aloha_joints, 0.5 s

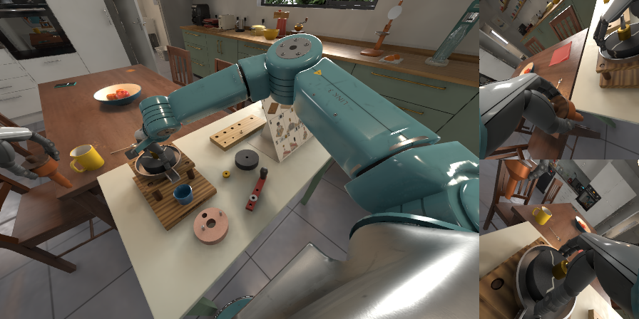R joints 115 21 -113 92 -121 51 -106, 624 -43 132, 11 3 -99, 96 25 11, 96, tips 15 -23 117, 21 89 126, 4 90 125. L joints 92 31 -61 65 76 -72 -6, 681 197 194, 0 0 -100, -82 57 0, 46, tips 15 -14 124, 21 -74 125, 4 -75 125. Torso joints 237. Base. Camera 163 -48 493, 57 -41 -71, -59 -81 0
[1.614, 0.544, -1.071, 1.134, 1.328, -1.252, -0.099, 0.48, 0.015, -0.014, 0.124, 0.021, -0.074, 0.125, 0.004, -0.075, 0.125, 2.003, 0.361, -1.974, 1.601, -2.114, 0.889, -1.843, 1.00, 0.015, -0.023, 0.117, 0.021, 0.089, 0.126, 0.004, 0.090, 0.125, 0.237, 0.000, 0.000, 0.000]

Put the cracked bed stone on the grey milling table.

[1.614, 0.543, -1.071, 1.130, 1.329, -1.252, -0.101, 0.32, 0.018, -0.042, 0.118, 0.020, -0.057, 0.121, 0.004, -0.065, 0.122, 2.002, 0.359, -1.975, 1.599, -2.114, 0.888, -1.843, 0.81, 0.015, 0.011, 0.125, 0.020, 0.062, 0.123, 0.005, 0.074, 0.123, 0.237, 0.000, 0.000, 0.000]
